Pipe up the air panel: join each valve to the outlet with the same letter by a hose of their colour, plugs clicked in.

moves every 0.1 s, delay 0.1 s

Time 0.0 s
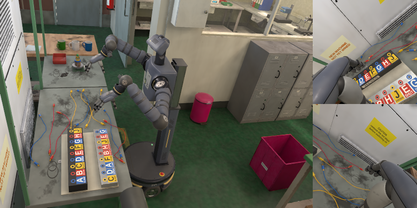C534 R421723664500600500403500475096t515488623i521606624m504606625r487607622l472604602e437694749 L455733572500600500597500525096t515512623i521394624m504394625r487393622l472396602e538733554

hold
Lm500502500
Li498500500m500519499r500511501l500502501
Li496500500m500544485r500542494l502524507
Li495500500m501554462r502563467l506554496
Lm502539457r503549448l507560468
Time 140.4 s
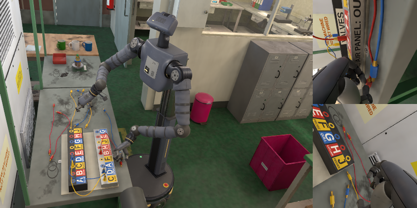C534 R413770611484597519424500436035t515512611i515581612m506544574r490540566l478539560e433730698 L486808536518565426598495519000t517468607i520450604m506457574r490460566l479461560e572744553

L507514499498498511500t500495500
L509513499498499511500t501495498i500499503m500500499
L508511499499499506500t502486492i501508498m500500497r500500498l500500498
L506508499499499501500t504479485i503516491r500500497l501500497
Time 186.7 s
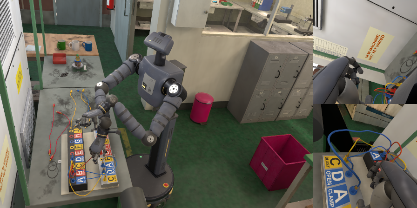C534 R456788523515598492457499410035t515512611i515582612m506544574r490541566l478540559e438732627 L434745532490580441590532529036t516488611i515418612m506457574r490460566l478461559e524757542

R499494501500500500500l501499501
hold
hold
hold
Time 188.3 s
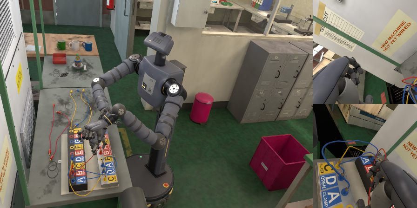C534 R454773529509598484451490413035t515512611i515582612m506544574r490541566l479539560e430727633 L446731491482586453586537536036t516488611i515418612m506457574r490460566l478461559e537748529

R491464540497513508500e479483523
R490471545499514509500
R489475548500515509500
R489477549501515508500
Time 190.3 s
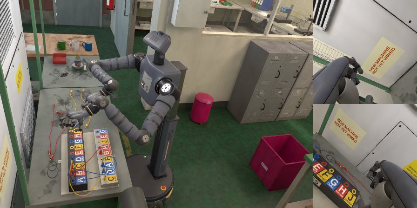C534 R425751590476596488413473458035t515512611i515582612m506544574r490541566l479539560e421717677 L410731519472586458592537514036t516488611i515418612m506457574r490460566l478461559e508748533

B500500453
B500500468
R501500499 L501500498 B500500485
R501500497 L502500497 B492500498
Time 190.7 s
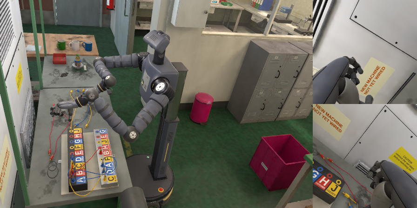C534 R419751602475596491409473467035t515512611i515582612m506544574r490541566l479539560e424717689 L398731533468586461593537505036t516488611i515418612m506457574r490460566l478461559e496748537

B478500502
R504498499 B465500501
B460500500
B465500500
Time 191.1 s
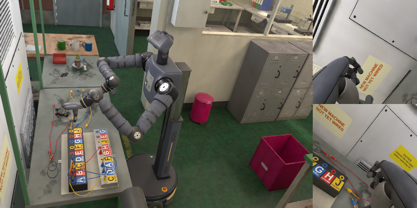C534 R429752604475596491409474467035t515512611i515582612m506544574r490541566l479539560e432717692 L407732534468586461593537505036t516488611i515418612m506457574r490460566l478461559e504748539

B478500500
B493500495
B501500481
R493504499 L492505498 B502500462
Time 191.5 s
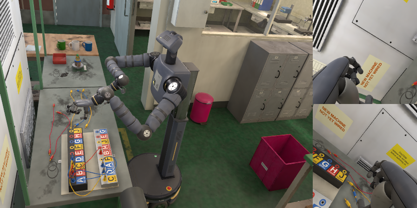C534 R438751608474596491409473468035t515512611i515582612m506544574r490541566l479539560e442717695 L416730539467586461592538504036t516488611i515418612m506457574r490460566l478461559e514748543

L499499504 B501500449
R505496506 B500500447
B499500456
B499500472
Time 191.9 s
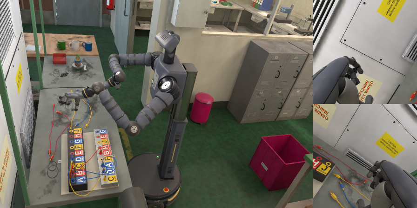C534 R431751627473596495405473482035t515512611i515582612m506544574r490541566l479539560e448717710 L399730562462586466592537490036t516488611i515418612m506457574r490460566l478461559e498748550

hold
R500501495 L500502494
hold
hold
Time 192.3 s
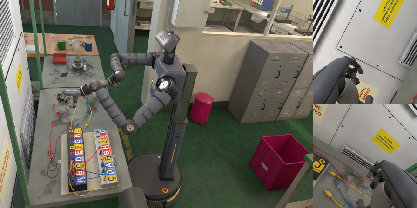C534 R430751630474596496405473485035t515512611i515582612m506544574r490541566l479539560e451717716 L396731566461586468592537488036t516488611i515418612m506457574r490460566l478461559e493748553

hold
hold
hold
hold
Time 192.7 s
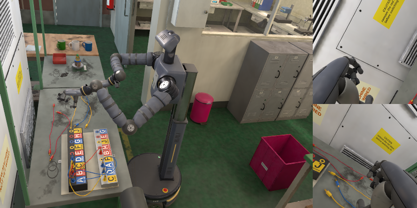C534 R430751630473596496405473485035t515512611i515582612m506544574r490541566l479539560e451717715 L396731566461586468592537487036t516488611i515418612m506457574r490460566l478461559e494748552

hold
hold
R494497506502498495500t501505495i501495496 L501506505499501499500t501494496i501505495
R486495510504497490500 L501513510497501498500
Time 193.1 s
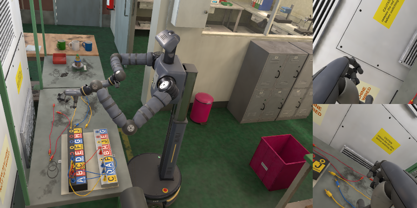C534 R430751631476597497404476483033t515514610i515580611m506544574r490541566l479539560e451717717 L396732566461586467592537487033t516487610i515420611m506457574r490460566l478461559e494749552

R480493514505495487500i501495497 L500517513496501497500i501504497
R478493518506494485500t501504499i501497499 L501519515495502497500t500496499i500503500
R477493521507492484500t500502499 L501520516495502497500i500503499
R475494522507490485500t501508499i501493498m500500498r500500498l500501498 L502521516495502497500t500492498i501508497m501500498r500500498l501500498
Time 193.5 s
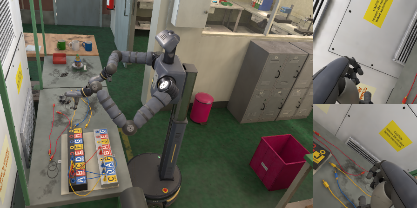C534 R421748638498600506404499473025t516519606i517575608m506544574r490541566l479539560e451712722 L396740573464586462593531482024t516480607i516425608m506457574r490460566l478461559e494751555

R474496523506488487500t500501500i500498500m500499500r500499500l500501500 L502521515495502497500t500499499i500502499m501500500r500500501l501500500
R473499526506487488500t501506499i501493498m500500498r500500498l500500498 L501520515495502497500t501495499i501506499m500500498r500500498l500500499
R471502529506485490500t500498500i499502501m500500501r500500501l500500501 L501520516495502497500t500503501i499497502m500500501r500500501l500500501
R471505532505484492500 L501521516495503497500
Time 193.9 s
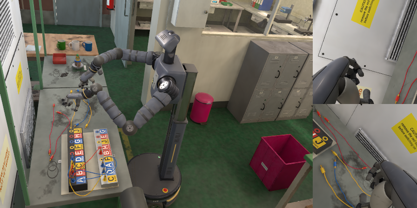C534 R410747648512598516411518458017t517524606i517569606m506544573r490540565l478539558e452710725 L397748578467584458594526478017t517476605i517431606m506457573r490460565l479461558e494753557

R471508534503482495500 L501521516495503497500
R472511535502481497500i500501500e504501513 L502520515495502497500i500499500
R472514536501481499500 L502521516495502497500
R473516536500481500500 L501521516495503498500
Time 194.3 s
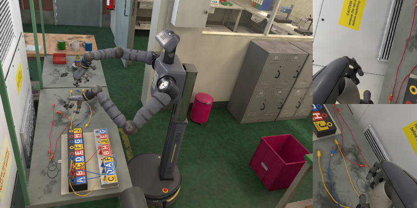C534 R395752664513596525429527435022t516521606i517573607m506544574r490540566l478539560e453710731 L397758586470582452594518472023t516479606i517427608m507457574r490460566l479461559e494756562

R474519538499481501500 L501521515495503498500
R475520539499481502500 L502520515495502498500
R475523540499481504500 L502520516495503498500
R476525541498481505500 L501520516495503497500
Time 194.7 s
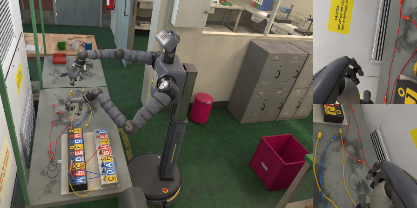C534 R384760679505596526447525419022t517521606i517573607m506544574r490540566l478539560e454714734 L397766592470580448594514468023t516479606i517427608m507457574r490460566l479461559e494758564

R479527542498483506500 L501521515494503497500
R481528542499485508500 L502521515494503498500
R484530543499487511500 L502521515495503498500
R488530542500489513500 L502520516495503498500
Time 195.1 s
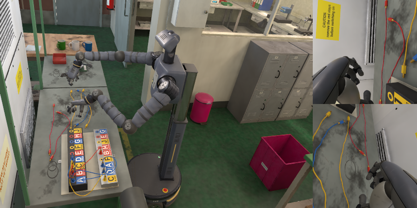C534 R372774699487597522468516407022t516521606i517573607m506544574r490540566l478539560e457722738 L398777599471576442592506462023t516479606i517427608m507457574r490460566l479461559e494761570

R492531541501492516500e517517525 L502520516494503499500
R496531539502496518500 L502520516494503499500
R500529535504499518500 L502520515495503498500
R503525529505502518500 L501520516495504498500
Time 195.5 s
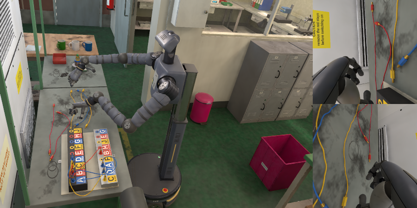C534 R368787716462590522472511405022t516521606i517573607m506544574r490540566l478539560e466730750 L398785606471572437590500457023t516479606i517427608m507457574r490460566l479461559e494763575

R505523525506504517500 L501521515494504498500
R507521522506505517500 L502521515494504499500
R508519520507506516500 L502521515495503499500
R509517517507506515500 L502520515495503499500e498500511
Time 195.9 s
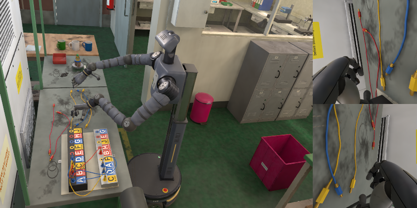C534 R370796727442575533462511408022t516521606i517573607m506544574r490540566l478539560e476736761 L398795613469567432588493453023t516479606i517427608m507457574r490460566l479461559e493764580

R507513512506505512500 L501516512496503499500
R505509508505504509500 L501511508497503499500
R503504505 L501506504
hold
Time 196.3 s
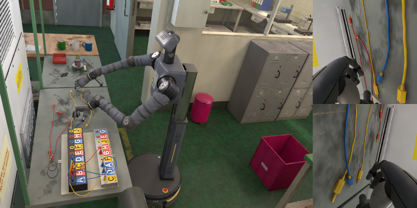C534 R372800731435564540455510411022t516521606i517573607m506544574r490540566l478539560e481740763 L398800616467564430586490450023t516479606i517427608m507457574r490460566l479461559e492764583

hold
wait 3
R499501499
hold
hold
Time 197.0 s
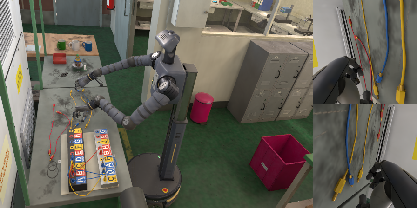C534 R372800731435564541455510411022t516521606i517573607m506544574r490540566l478539560e482741763 L398800617467564430586490450023t516479606i517427608m507457574r490460566l479461559e493764583

hold
R500508499500504500500t501505500i501495500
R500516497500508500500
R500516496500508500500i500495500
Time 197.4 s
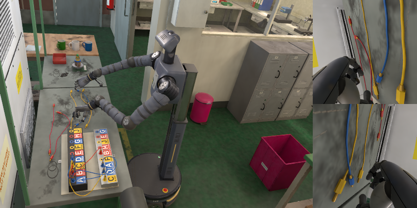C534 R372802731437564543452510413018t517523606i517570607m506544574r490540566l478539560e482745760 L398800617467564430586490450023t516479606i517427608m507457574r490460566l479461559e493764583

R499511498501507501500i500496500
R500509500t500501500
R501508500500501500500t500502500
R500506500t499500500i500498500
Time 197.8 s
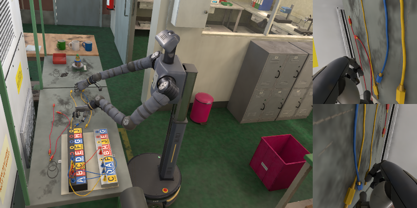C534 R372807730440564548445511417013t517526606i517566607m506544574r490540566l478539560e483749757 L398800616467564430586490450023t516479606i517427608m507457574r490460566l479461559e493764583

R499506499t500504499i501494498m500500498r500500498l501500498
R497505496t500501500i500499500m500500501r500499500l501500500
R495502492i500502501m500500501r500500501
R494500491r500500501
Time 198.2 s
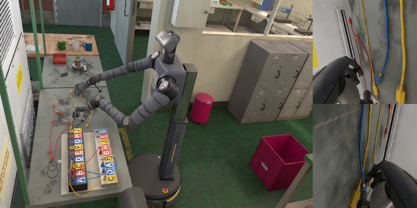C534 R371810730440564548445510417009t517529606i518562607m506543573r490540565l479539559e482750755 L398800617467564430586490450023t516479606i517427608m507457574r490460566l479461559e493764583

R494500490
R494500491
R493500491
R493500491
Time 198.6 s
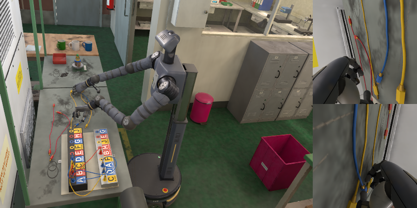C534 R368810725440564548445511417011t517528606i518565608m506544574r490540566l479539560e479751751 L398800616467564430586490450023t516479606i517427608m507457574r490460566l479461559e493764583

R494500492
R497500495
hold
hold
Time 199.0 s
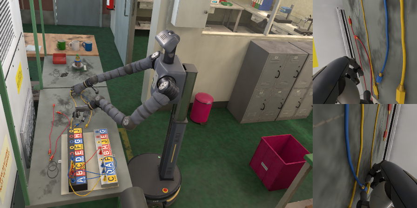C534 R366810722440564548445511417011t517528606i518565608m506544574r490540566l479539560e477751748 L398800616467564430586490450023t516479606i517427608m507457574r490460566l479461559e493764583

L500509500500499500500t501495500i501505500
R500500499 L500518500
L500521500i501505500
L500519500500499500500t500498500i500503500
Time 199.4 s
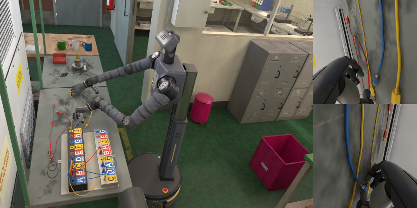C534 R366810722440564548445510417011t517528606i518565608m506544574r490540566l479539560e477751748 L398804616468564430586489451017t517476606i517431608m507457574r490460566l479461559e493765584

R500500500 L500514500
L500508500t500501500
L500504500t500499499i500503499m500500499r500500499
Lt500498500i500499500m499500500r500500501
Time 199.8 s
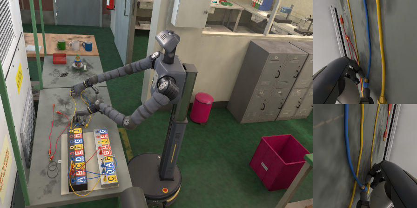C534 R366810722440564548445510417011t517528606i518565608m506544574r490540566l479539560e477751748 L398810616469564430587489452014t517474606i517434608m507457574r490460566l479461559e494766586

Lt500498499i500502499r500500499
Lt500499500i500499500m500500501r500500501
Rt500504501i500495500 Lt500497501i500503501
R500502500 L500502500t500496501i500504501
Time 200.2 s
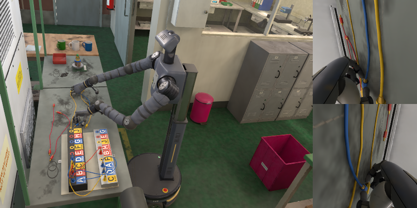C534 R366810722440564548445510417010t517529606i518564608m506544574r490540566l479539560e477751748 L398810617469564430587490452011t517472606i518435607m506457574r490460566l479461559e494766586

R500504500t500504500i500495500 L500504500t500496500
R500504500t501498500i501495500 Lt501497500i501505500
R501504501499500500500i501494500 L501505498500500500500i501505500
R501505502495500504500t501503498i501496497 L502505498503500505500t500498500i500505500
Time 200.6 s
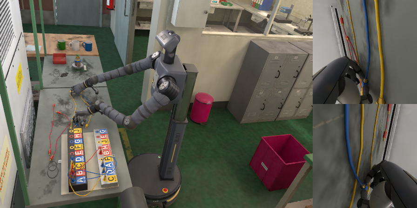C534 R366810722439564548445510417006t517530607i518560609m506543574r490540566l479539560e477752747 L398810617468564430587490452005t517468607i518438608m506457574r490460567l479461559e494766587

R502504504490500507500t501514493i502489492m500500497r500500497l500500498 L504504497507500510500t500502500i501505500
R504503505488500508500t502522488i504483487 L505504496508500512500i500503500
R504501504488500509500t503521488i504481487m500500497r500500497l501500497 L504503496508500512500t501492496i501508495m500500499r500500498l500500499
R502499503493501506500t503522487i505478485m500500497r500500497 L503500497505500508500t503482491i503515490m500500497r500500497l500500497
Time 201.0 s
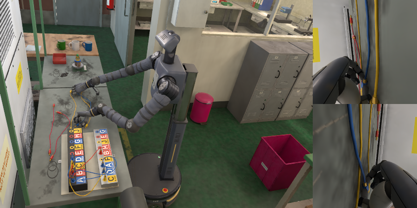C534 R367810723433564538445492417002t517534605i518558607m506544572r490540564l479539558e481754749 L399810616458564436587508451004t517468606i518442608m506457574r490460567l479461559e499769583

R501497502t503522487m500500497r500500497l501500498 L501496498t505477487i505520485r500500497l501500497
R500497501t503522486m500500497r500500497l500500498 Lt504478486m500500497r500500497
Rt502519488i504481486m500500497r500500497l500500498 Lt502480487i504519487m500500497r500500497l501499498
Rt501515491i503484489m500500497l500500498 Lt500484491i503515491m500500497r500500497l501499498
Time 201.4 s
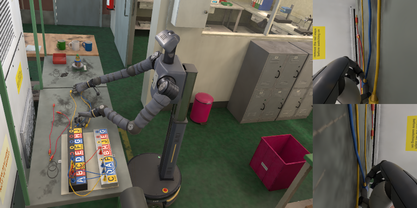C534 R367809723431563536444486418001t518534607i519558608m506544567r490540560l479540554e484756750 L399810616455564438586514452001t519466607i518442608m506457570r490460562l479461556e501771581

Rt500510494i502488493m500500497r500501497l500501498 Lt500489494i503511494m500500497r500500497l500500498
Ri502489493m500500497l500501498 Li502511494m500500497r500500497l500500498
Rl500501498 Lm500500497l500500498
Rm500501498r500501499 Lm500500497r500499497l500499498
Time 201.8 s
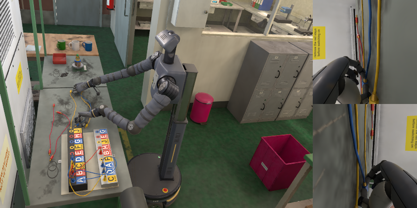C534 R367809723431563536444486418002t518534606i519557608m506544564r490541557l479541552e484756750 L399809616455564438586514452001t518465606i520442608m506457567r490460559l479460553e501771581

L500500500
Lm500499498l500499499
Rt501509495r499502499l500501500 Lr499499499l500499499
hold
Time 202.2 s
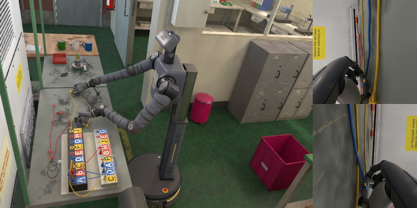C534 R367809723431563536444486418002t518534606i520557608m506545562r490541556l478541551e484756750 L399809616455564438586514452002t518466607i518442608m506456564r490459557l478459551e501771581

hold
R503486493497500496500 L500485498504500498500m500499499r500498499
R507473484494500492500 L500470494508500496500e495493484
R513469474491501490500t501511494i501488492 L500459489511499494500t501488493i503512493e493489478
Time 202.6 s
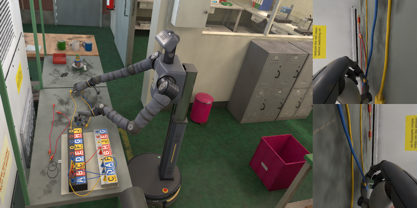C534 R368804720435569533444486419002t518534606i520557608m506545562r490543556l478542551e483752754 L399803615456568442587514452002t518466607i518442608m506455562r490457556l478458551e501769577

R518472465490502488500t501509495i501489493 L500455485514499493500t500489494i502511494e493488477
R519475459490503488500 L500456483516499493500t501487493i500513492e495488478
R520480457489503489500t501512494i501487492e495498497 L500459481516498494500e496488479
R521484456489503489500t501509495i499489493 L501462481516498495500t502489494i500511493
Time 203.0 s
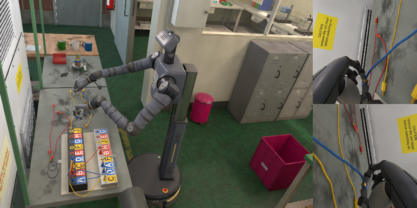C534 R377795705448582526439485422002t518534606i522557608m506545562r490543556l478542551e482750755 L400787609463582456589517457002t518465606i522443608m506455562r490457556l478458551e499765570

R521484456489503490500 L500465480516499495500
R522484455488503490500 L500470479516499495500
R522485455488503490500 L500475478516499495500i502510494
R521487455489503490500 L500481478515499494500
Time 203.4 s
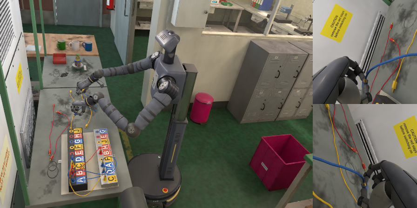C534 R389787683465593511432483429002t518534606i522557608m506545562r490543556l478542551e480753750 L401772600470593480591522464003t518466607i518442608m506455562r490457556l478458551e499760559

R521488455489503490500 L500486478515499493500
R522488455488503490500 L500490478515499493500
R522489455488503490500 L500492477515498493500
R522489455488503490500 L501494476515498493500
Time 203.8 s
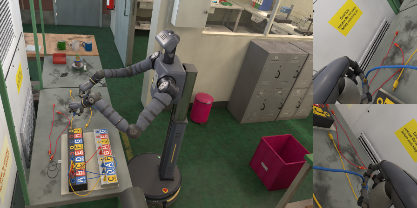C534 R399783666479598498427483434002t518534606i522557608m506545562r490543556l478542551e478755744 L401767592478598499593521470003t518466607i518442608m506455562r490457556l478458551e500757555

R522489455488503490500 L501496476515499493500
R522489455488503491500 L500498475516499494500
R522490455488503491500 L500498475516499494500
R522490454487503492500t502509496 L501500475515498494500
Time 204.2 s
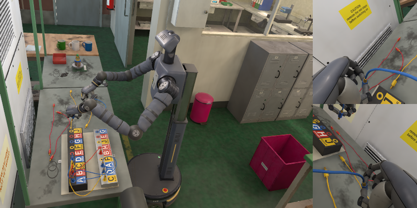C534 R410778646494598482421484441002t518534606i522557608m506545562r490543556l478542551e477760733 L402766583486596523595519476003t518466607i518442608m506455562r490457556l478458551e503755550

R523489455487503492500 L501501475515498494500
R523489455487503492500 L501502475516499495500
R522489455487503492500e502508474 L500504474516498495500
R522491454487503493500e497501482 L500511474515498494500
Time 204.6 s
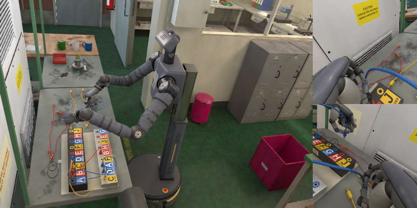C534 R422773625505593463416484448002t519534606i522557608m506545562r490543556l478542551e478765720 L403766572492589545597517483003t518466607i518442608m506455562r490457556l478458551e505755548

R522492455486503493500e494497487 L500519475514498493500t501487493i502512493
R523495455486504492500e501503481 L500531478512498491500
R522499456487504492500 L500540482510498490500t502485491i503514491
R518502463490503493500 L501537488506498491500t502482489i503516489
